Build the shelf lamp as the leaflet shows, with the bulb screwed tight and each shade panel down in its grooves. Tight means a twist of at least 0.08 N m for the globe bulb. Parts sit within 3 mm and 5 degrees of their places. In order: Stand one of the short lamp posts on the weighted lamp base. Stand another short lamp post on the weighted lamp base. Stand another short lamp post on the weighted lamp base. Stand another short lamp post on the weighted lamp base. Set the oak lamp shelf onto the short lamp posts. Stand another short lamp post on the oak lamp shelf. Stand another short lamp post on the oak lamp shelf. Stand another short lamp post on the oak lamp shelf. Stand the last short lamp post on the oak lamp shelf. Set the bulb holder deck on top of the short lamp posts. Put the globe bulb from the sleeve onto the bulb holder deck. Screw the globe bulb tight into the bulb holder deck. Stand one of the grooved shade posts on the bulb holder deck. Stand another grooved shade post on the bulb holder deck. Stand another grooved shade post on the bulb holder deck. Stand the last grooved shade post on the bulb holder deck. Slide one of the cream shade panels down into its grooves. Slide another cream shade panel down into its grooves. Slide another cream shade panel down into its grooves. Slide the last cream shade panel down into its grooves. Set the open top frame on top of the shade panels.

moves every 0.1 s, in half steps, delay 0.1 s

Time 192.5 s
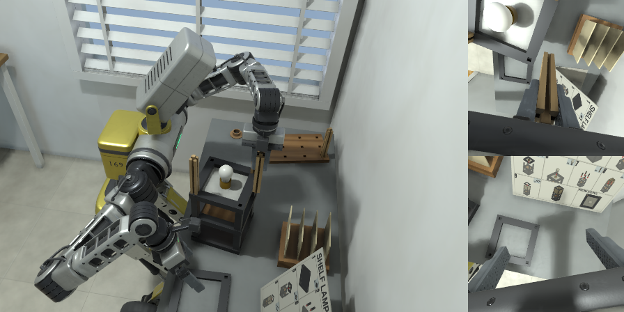C545 R485732378550587493531475408110e404731370 L521714447497599483598500478022e513679525

L456520477500518500500
L484524493500506500500
L500516500
hold
hold
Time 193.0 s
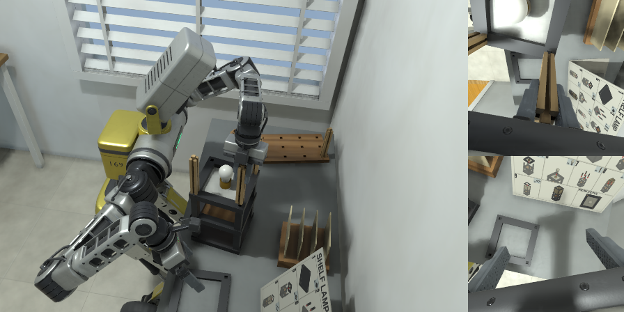C545 R485732378550587493531475408110e403731370 L513719443494598483594500467022e514681522

L501502501
L501506501
L503508503
L503510503
L501510501
L500510500
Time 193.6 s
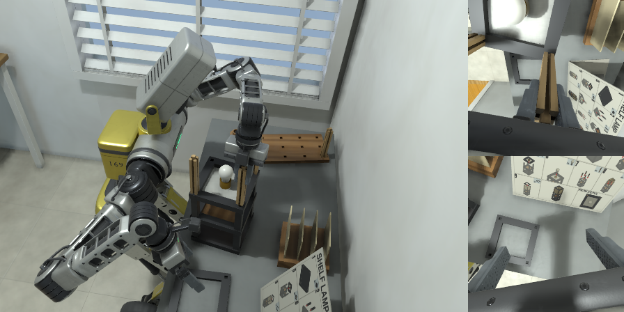C545 R485732378550587493531475408110e403731370 L514720443494598484595500467022e514681523

L500510500
L500510500
L500510500
L500510500
hold
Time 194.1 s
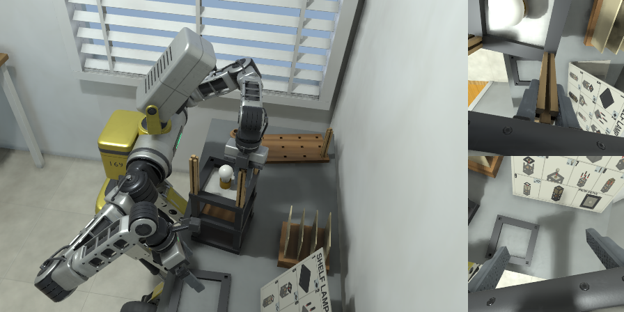C545 R485732378550587493531475408110e403731370 L514723443494598483595500467022e515683524

hold
L500502500500500500524
hold
hold
hold
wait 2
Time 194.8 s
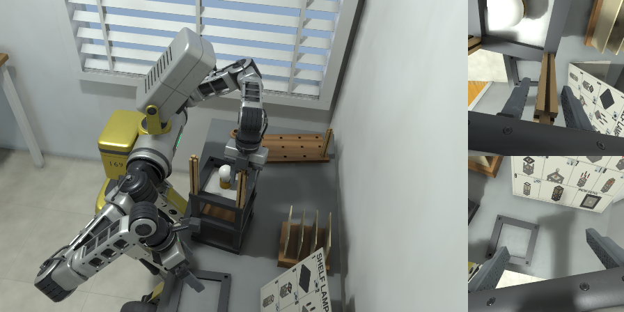C545 R485732378550587493531475408110e403731370 L514724443494598483595500467046e515683524

hold
hold
hold
L500476500
L500448500
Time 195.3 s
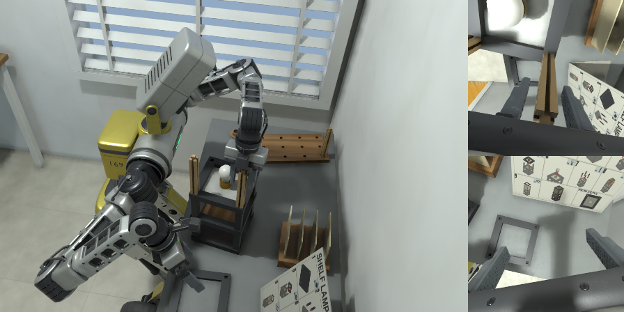C545 R485732378550587493531475408110e403731370 L514722443494598483595500467046e515682523

L503422503501498499500e471468489
L510414512501494499500e469464495
L531430537499482499500e485472524
L555460564497468500500e506484558
L570486580499460499500
